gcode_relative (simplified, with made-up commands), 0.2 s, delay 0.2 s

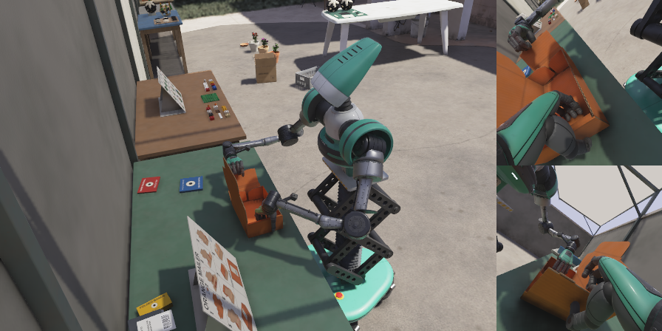R 459 -177 102, -5 71 -70, -1 70 71, 31, tips 17 16 107, 16 79 107, 6 44 75, -10 41 65, -21 39 59. L 406 95 19, -3 7 -100, -8 99 7, 46, tips 15 -16 124, 21 -77 125, 4 -77 125, -13 -78 121, -28 -80 109. Base. Camera 722 1332 1122, -16 -83 -53, -97 24 -8

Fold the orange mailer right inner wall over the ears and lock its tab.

T1 G91 G1 X-1.7 Y29.7 Z11.8 A-2.7 B-0.1 C-0.4 S30.8
T1 M100 (ring) 1.1 -0.8 1.0
T2 G91 G1 X0.0 Y0.0 Z0.0 A0.0 B0.0 C0.0 S53.5
